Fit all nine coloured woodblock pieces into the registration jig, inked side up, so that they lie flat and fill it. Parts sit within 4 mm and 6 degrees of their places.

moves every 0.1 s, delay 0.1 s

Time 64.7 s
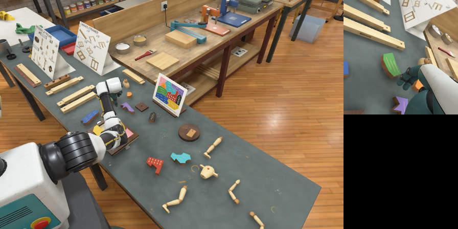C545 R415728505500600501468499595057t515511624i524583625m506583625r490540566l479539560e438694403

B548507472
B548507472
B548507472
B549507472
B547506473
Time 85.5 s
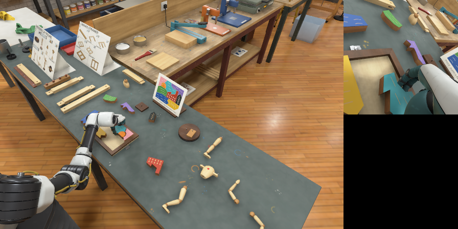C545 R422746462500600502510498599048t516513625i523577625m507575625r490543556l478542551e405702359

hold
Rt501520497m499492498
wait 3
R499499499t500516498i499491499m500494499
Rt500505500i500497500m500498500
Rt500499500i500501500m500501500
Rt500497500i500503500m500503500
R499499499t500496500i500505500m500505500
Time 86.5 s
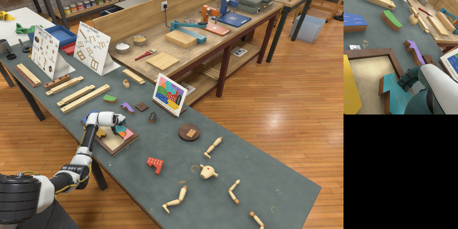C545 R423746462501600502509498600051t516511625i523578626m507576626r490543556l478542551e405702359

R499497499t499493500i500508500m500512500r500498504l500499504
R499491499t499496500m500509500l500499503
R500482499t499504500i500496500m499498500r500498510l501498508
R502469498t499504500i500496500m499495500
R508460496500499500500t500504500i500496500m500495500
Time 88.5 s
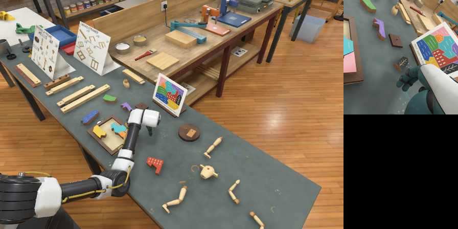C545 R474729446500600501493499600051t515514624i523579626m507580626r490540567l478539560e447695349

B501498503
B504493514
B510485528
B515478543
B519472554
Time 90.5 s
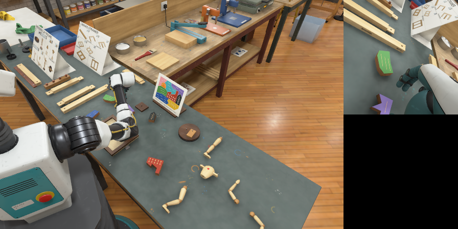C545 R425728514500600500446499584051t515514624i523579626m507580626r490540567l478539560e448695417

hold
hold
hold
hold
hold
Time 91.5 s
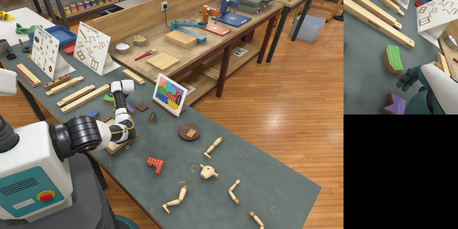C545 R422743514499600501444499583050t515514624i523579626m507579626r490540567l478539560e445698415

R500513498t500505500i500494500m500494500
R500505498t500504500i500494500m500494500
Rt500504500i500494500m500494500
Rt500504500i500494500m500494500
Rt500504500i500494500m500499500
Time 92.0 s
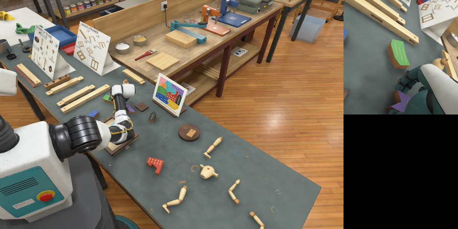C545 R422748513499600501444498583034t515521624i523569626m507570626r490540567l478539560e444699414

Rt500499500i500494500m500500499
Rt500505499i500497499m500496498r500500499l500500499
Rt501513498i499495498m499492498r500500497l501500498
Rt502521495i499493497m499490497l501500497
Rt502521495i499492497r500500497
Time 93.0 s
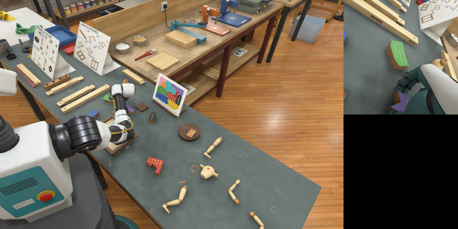C545 R422746513498600501444498583030t515522624i524566626m506567626r490540560l479539555e444699414

R495457488r500501497l500501498
R488458474500496500500
R481467459500494500500
R474481445500492500500r500501499l500501499
R471493440500491500500
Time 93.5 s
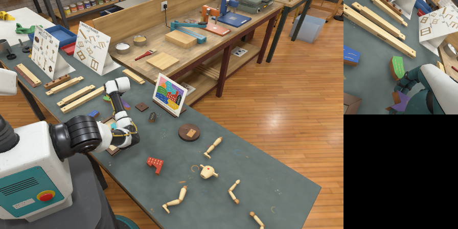C545 R418730505499600502441498580030t515522624i524566626m506567626r490541557l479540552e450701409

R472507443499491500500
R477516453499493500500r499501499l500501499
R485518469499495500500
R492516484
R497513495
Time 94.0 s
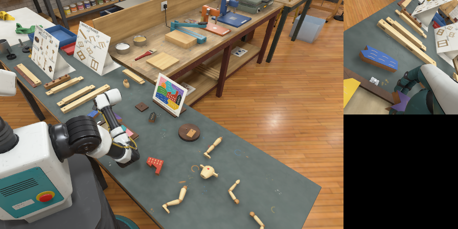C545 R406734480499600502431498572030t515522624i524566626m506567626r490542556l478542551e451711393

R499512498
R499507499
hold
hold
hold
hold
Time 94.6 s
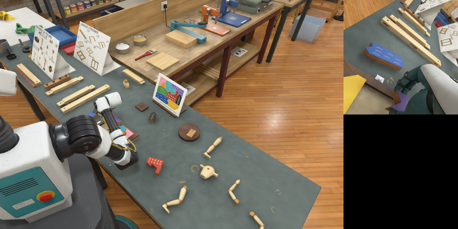C545 R406739479499600502431498572030t515522624i524566626m506567626r490542556l478542551e450712390

hold
hold
R500498500
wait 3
R499501498501499499500
R499503496502498499500
R499504496502498499500
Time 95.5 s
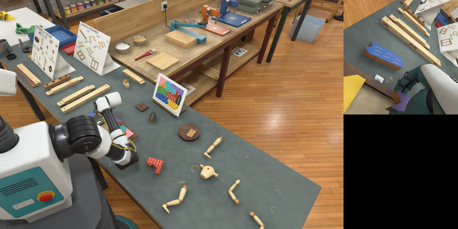C545 R406739479499600502430498572030t515522624i524566626m506567626r490542556l478542551e450712390

R499502498
R499503499
R499504499
R498505499500501500500
R498504498500502500500
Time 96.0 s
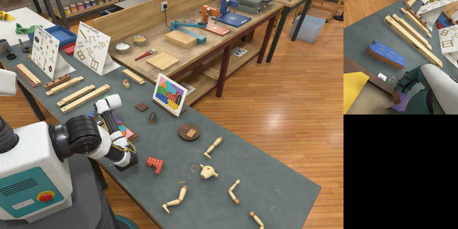C545 R406741479500600504429497571030t515522624i524566626m506567626r490542556l478542551e449713389

R498504498
R499505498
R499506500
R499506500t502520495m499489496r500501500
R499503501
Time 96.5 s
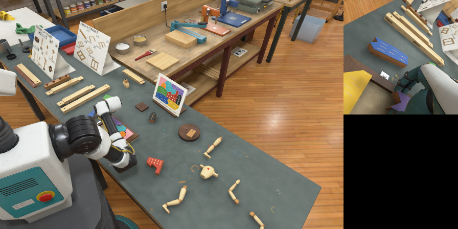C545 R406744478500600504430497572030t515522624i524566626m506567626r490542556l478542551e448714387

R499501501
R500500501
hold
hold
Rt501510498i499496499m500495498
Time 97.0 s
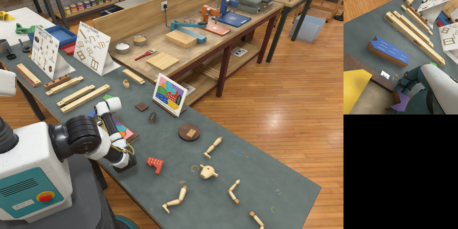C545 R405745479500600504430497572030t516521625i524565625m506567625r490543556l478542551e448714387

R499501500t499500500i499500500m500499500
Rt500498500i500502500m500502500
Rt500497500i500505500m500505500
R500501500t500495500i501512500m500510500r500499502l500499501
R500500500i500513501r500499504l501497503
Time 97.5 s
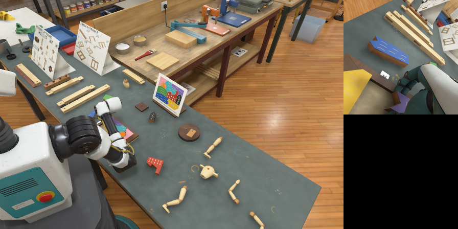C545 R405746479500600504430497572036t516517625i524567625m506570625r490543556l478542551e448714387

R499493500t500499500i500513501m500507500l500499504
R499484499t500499500i500512500m500507500r500499506l500499503
R502469500i500505500m500503500l500501504
R509460501500498500500i500499500r500499505l501499504
R523462503500494500500i500496500r500500502l501499504
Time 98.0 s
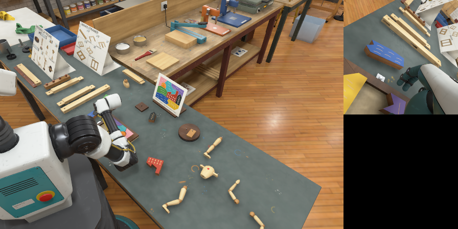C545 R406738480500600504430497572053t515514625i524584625m506580625r490541564l478540556e449713389

R538472505499489500500r500500502
R553484508499486500500i500498500
R562493509498484500500
R566498510498483500500
R567498510499483500500
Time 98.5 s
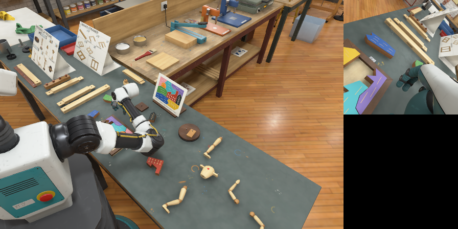C545 R429729483500600502417499555051t515514625i524579625m506580625r490540566l479539560e478695397

R566497511499483500500
R566497511499483499500
R562500510499483499500
R556504509499485499500
R542508506499488500500
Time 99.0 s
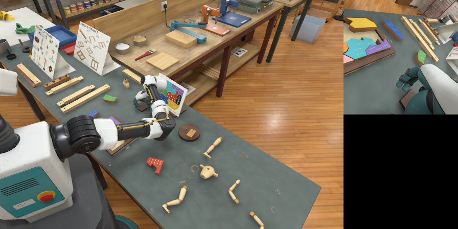C545 R459729488500600501405500532051t515514625i524579625m506580625r490540566l479539560e490675404

R525508503499492500500
R511505500
R503501498
hold
hold
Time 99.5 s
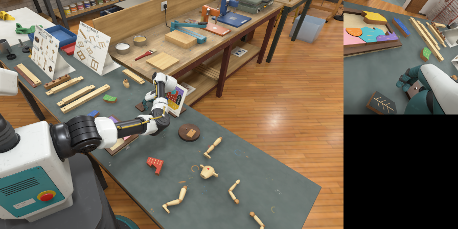C545 R472732490500600500402500520051t515514625i524579625m506580625r490540566l479539560e484676411

hold
hold
R493494501500501500500
R485490504500503500500
R472488510501506500500
R461490514500509500500
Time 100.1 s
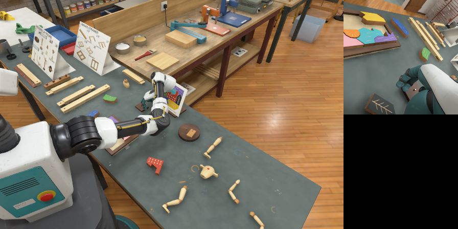C545 R470731491500600500402500522051t515514625i524579625m506580625r490540566l479539560e484676410

R450493518500511500500
R445496520500512500500
R446498520501512500500
R452499518501511500500
R465498513501508500500
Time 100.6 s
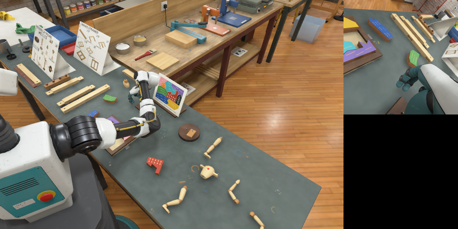C545 R447729500500600500408500539051t515514625i524579625m506580625r490540566l479539560e472685414

R477498507500505500500
R490498502
hold
hold
hold
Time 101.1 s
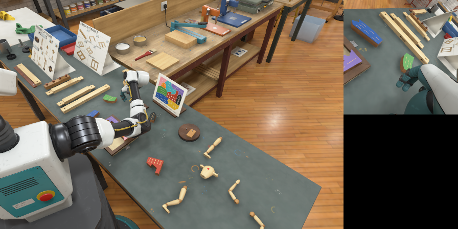C545 R436729504500600500411500546051t515514625i524579625m506580625r490540566l479539560e463689417

hold
hold
R500498498
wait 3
B501502497
B503509490
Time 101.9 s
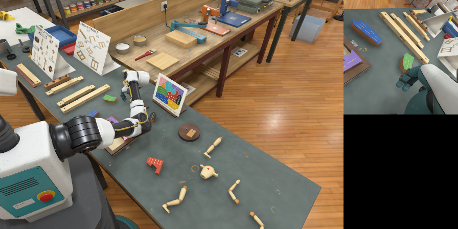C545 R436729504500600500411500546051t515514625i524579625m506580625r490540566l479539560e463689417

B506519479
R496497497 B510529467
B514538457
B517546448
B520552440
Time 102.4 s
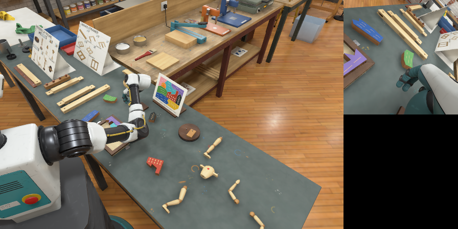C545 R440729499500600500415500553051t515514625i524579625m506580625r490540566l479539560e458689408

B522556435
B523560431
B524563428
B525563427
B524561429
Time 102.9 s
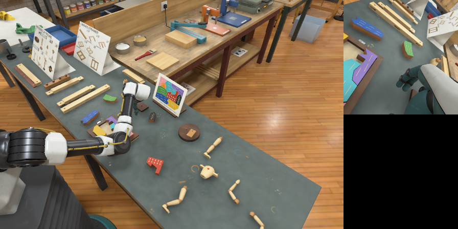C545 R445729480500600500432500574051t515514625i524579625m506580625r490540566l479539560e440689389

B523559432
B521555436
B518548444
B515542452
B512534461
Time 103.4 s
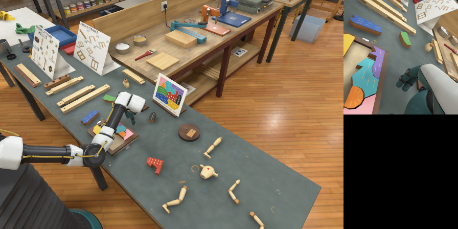C545 R444728463500600500452500588051t515514625i524579625m506580625r490540566l479539560e418688375

B509524472
B505514484
hold
hold
R503498492500498500500 B500500500
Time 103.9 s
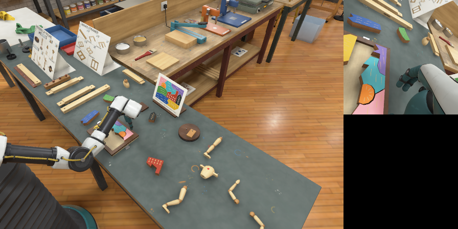C545 R443729456500600500460500592051t515514625i524579625m506580625r490540566l479539560e409688371

R504497485500495500500
R507497472500489499500
R512497459500485500500
R519498447500482500500
R523498441500480500500
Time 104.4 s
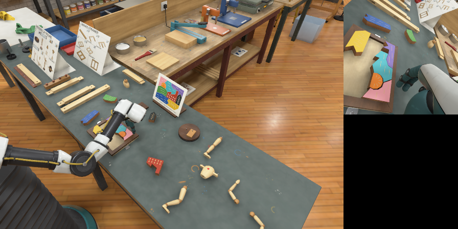C545 R448729446500600500449500586051t515514625i524579625m506580625r490540566l479539560e414685364

R522499443500480500500
R519498449500482501500
R512498463500486501500
R507498476500491500500
R502498488
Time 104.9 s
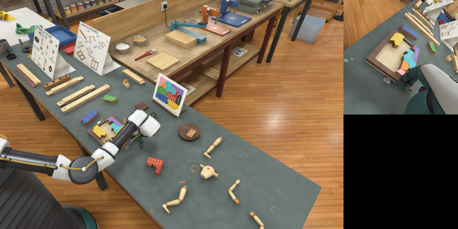C545 R458729421500600501425499567051t515514625i524579625m506580625r490540566l479539560e423675351

hold
R499498499
hold
hold
B500498502
B500494507
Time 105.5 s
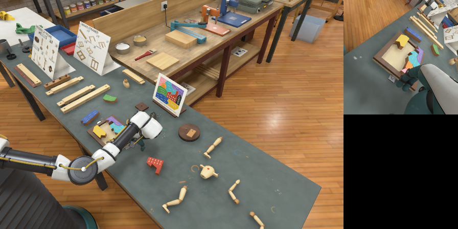C545 R459729418500600500423500564051t515514625i524579625m506580625r490540566l479539560e423673350

B500487515
B501480523
B501474530
B501469536
B502463542
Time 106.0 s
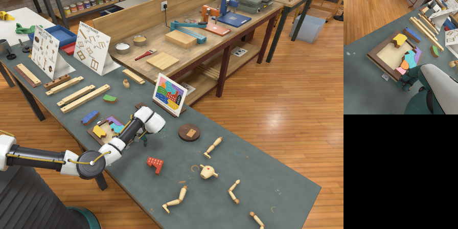C545 R462728425500600501420500560051t515514625i524579625m506580625r490540566l479539560e431674357

B502459547
B502457550
B503456552
B503454553
B503455553
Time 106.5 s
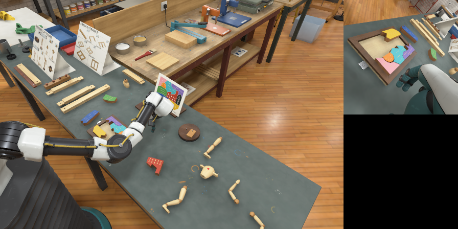C545 R469729450500600500410500543051t515514625i524579625m506580625r490540566l479539560e451674376

B503456552
B502458549
B502462544
B502466539
B501471533
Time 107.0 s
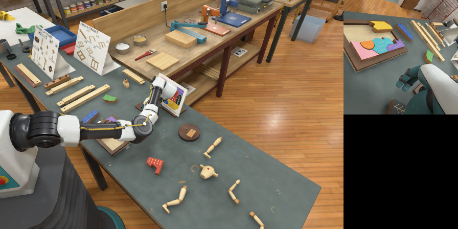C545 R472729477500600500403500526051t515514625i524579625m506580625r490540566l479539560e468674400

B500477527
B500483520
B501490512
hold
hold
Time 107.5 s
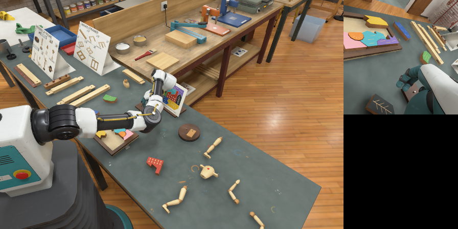C545 R471729490500600500401500517051t515514625i524579625m506580625r490540566l479539560e474673413

hold
hold
hold
hold
hold
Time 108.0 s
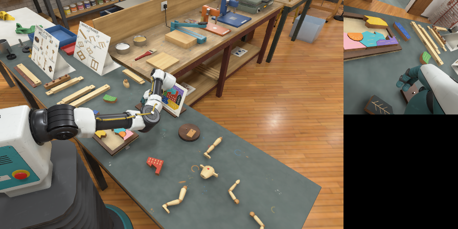C545 R471728490500600500401500517051t515514625i524579625m506580625r490540566l479539560e474674413

hold
hold
R500520497500502501500
R503541496500503502500
R502545496500503501500
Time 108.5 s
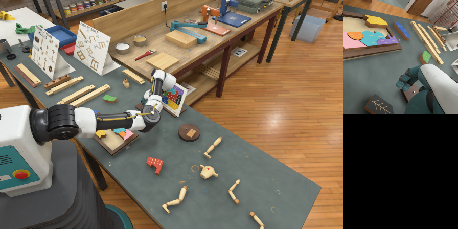C545 R471731490500600500402499518051t515514625i524579625m506580625r490540566l479539560e473674413

R500532498t500505500i500495500m500495500
R499520499
R498513498t500505500i500495500m500495500
R498505498t500505500i500495500m500495500
R499500498500500500500t500505500i500495500m500495500
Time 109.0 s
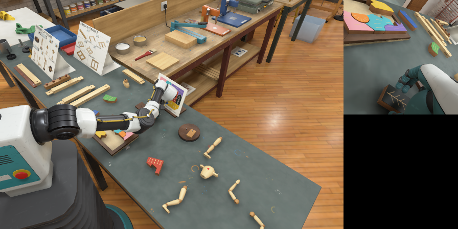C545 R472747489498600500402498520041t515518625i524574626m506575625r490540566l479539560e467681417

Rt499505500i500495500m500495500
Rt499505500i500494500m500495500
Rt500501500i500499500m500499500
Rt501508498i499497499m500497499r500500499l500500499
Rt502516496i499494498m500494498r500500497l500500498
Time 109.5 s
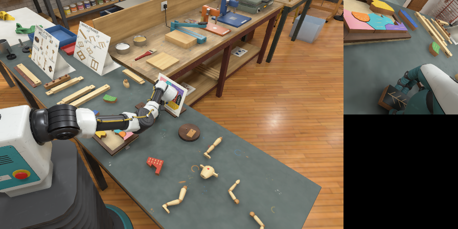C545 R472748489498600500402498520032t515522625i524569626m506569626r490540566l479539560e466681417

Rt502521494i499491497m500491496l501500497
Rt501519495i499490498r500500497
R498494499t501519495i499489498m500490497r500500497l501501497
R498487499r500500497
R497474499r500500497l500500498
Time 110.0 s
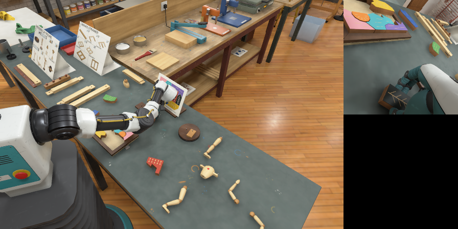C545 R472748489498600500402498520030t515524624i524569626m506569625r490540562l479539556e466681417

R494461499500501500500r500500497l500500498
R483456499500503500500
R466461499500506500500t502519495r500501497l500501498
R449473498500508500500
R437486497500510501500
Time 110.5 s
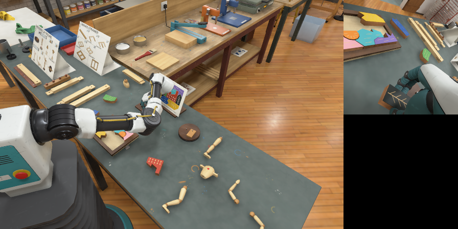C545 R466732490499600500403499524030t515524624i524569626m507569625r490540558l479540553e476674409

R431495495500512501500r500501499l500501499
R429498493500513501500
R430499489501514501500
R431499485501515501500r499501499
R433499480500515500500
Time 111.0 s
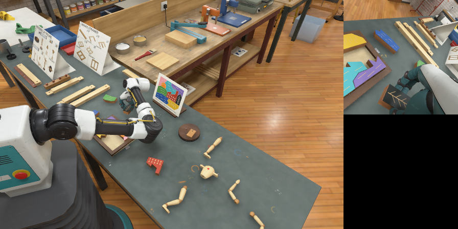C545 R433729487499600501410499543030t515524624i524569626m507569625r490542556l478541551e476679402

R436499476500516500500
R443503473500516500500
R454510473500514500500
R467515477500511500500
R480516485500507500500
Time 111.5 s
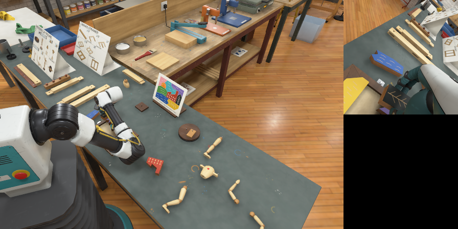C545 R404730475498600501424498564030t515524624i524569626m507569625r490542556l478541551e454706391

R491515493
R498513498
R499510499
R499505500
hold
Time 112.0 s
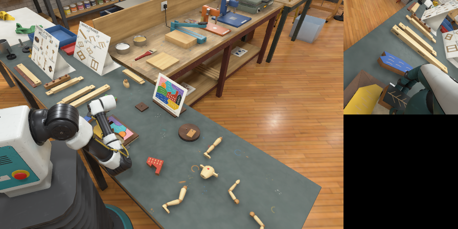C545 R399738471498600501428498569030t515524624i524569626m507569625r490542556l478541551e442713383

hold
hold
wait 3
R499499501
hold
hold
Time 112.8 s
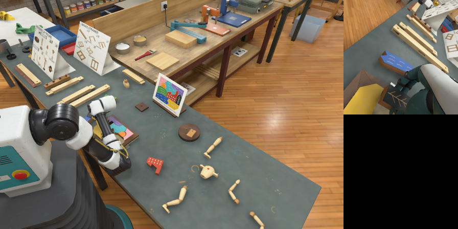C545 R399738471498600501428498569030t515524624i524569626m507569625r490542556l478541551e442713383

hold
R499501500
R499502500501500500500t503519495m499490496r500501500
R499503500
R499503500
R499504500
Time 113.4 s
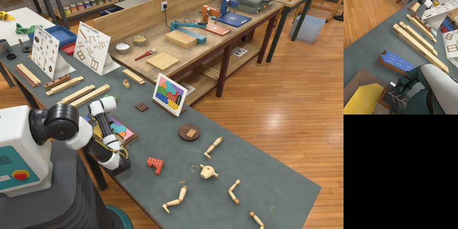C545 R399740472498600502428497569030t517524624i524569626m506569625r490543556l478541551e441714383

R499504499
hold
hold
R499499500
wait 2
R500501499
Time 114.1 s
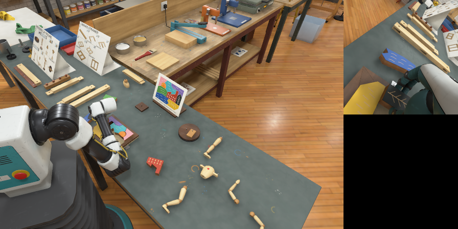C545 R399741471498600502428497569030t517524624i524569626m506568625r490543556l478541551e441714382

R500503499
R500505499
R499505500t500519495i499489497m500491497
R499506500499501499500
R498506500
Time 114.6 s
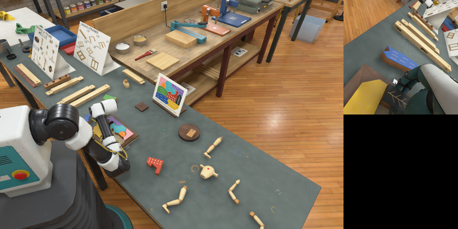C545 R400744471498600502428498569030t516524624i524568626m506569625r490543556l478541551e441714381

R497504501
hold
R499500501
hold
hold
